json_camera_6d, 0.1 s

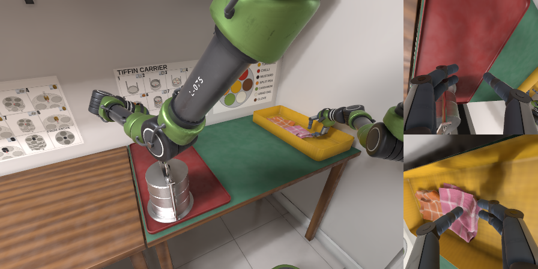R 611 -24 1034, -10 52 85, 38 81 -45, 26, tips 0 -23 145, 12 21 147, -12 21 147. L -206 8 794, 37 71 59, 65 -66 38, 45, tips 0 32 146, 12 -30 147, -12 -30 147. Base. Camera 570, -4 -86 -50
{"right": {"position": [0.611, -0.024, 1.034], "rotation": [0.918, -0.282, 0.280, 0.384, 0.808, -0.446], "gripper": 0.026, "thumb": [0.000, -0.023, 0.145], "index": [0.012, 0.021, 0.147], "middle": [-0.012, 0.021, 0.147]}, "left": {"position": [-0.206, 0.008, 0.794], "rotation": [-0.664, -0.241, 0.708, 0.648, -0.658, 0.384], "gripper": 0.045, "thumb": [0.000, 0.032, 0.146], "index": [0.012, -0.030, 0.147], "middle": [-0.012, -0.030, 0.147]}, "base": [0.000, 0.000, 0.000]}

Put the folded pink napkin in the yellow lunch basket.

{"right": {"position": [0.611, -0.037, 1.016], "rotation": [0.911, -0.286, 0.297, 0.405, 0.758, -0.512], "gripper": 0.026, "thumb": [0.000, -0.023, 0.145], "index": [0.012, 0.021, 0.147], "middle": [-0.012, 0.021, 0.147]}, "left": {"position": [-0.206, 0.008, 0.795], "rotation": [-0.664, -0.240, 0.708, 0.647, -0.659, 0.384], "gripper": 0.045, "thumb": [0.000, 0.032, 0.146], "index": [0.012, -0.030, 0.147], "middle": [-0.012, -0.031, 0.147]}, "base": [0.000, 0.000, 0.000]}
